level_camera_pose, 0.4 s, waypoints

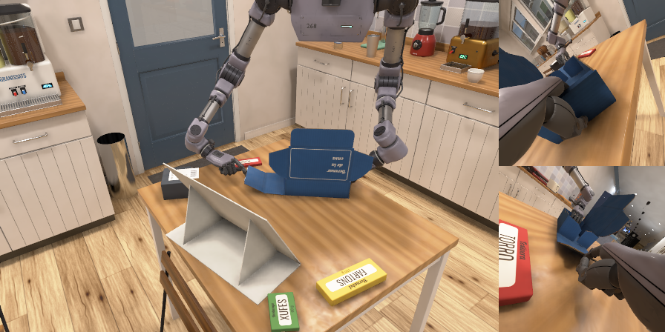R -94 797 1253, 33 93 -17, 82 -37 -44, 0, tips 33 78 94, 26 105 123, 5 40 64, -11 37 58, -27 36 55. L 356 789 1178, -21 98 5, 96 21 -19, 3, tips 15 -44 120, 22 -62 124, 5 -61 124, -12 -61 121, -32 -64 109. Base. Camera 810, -2 51 86, 100 4 0
R476699563533593483582463456000t500500500i500500500m500500500r500500500l500500500 L589697544479598505596521481003t500500500i500500500m500500500r500500500l500500500 B500500500

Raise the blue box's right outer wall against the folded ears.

R483691561535593488587463467000i501510497l500500501 L589698545483598505597518481000t501482492i498519492m500507497r500502499l499500500
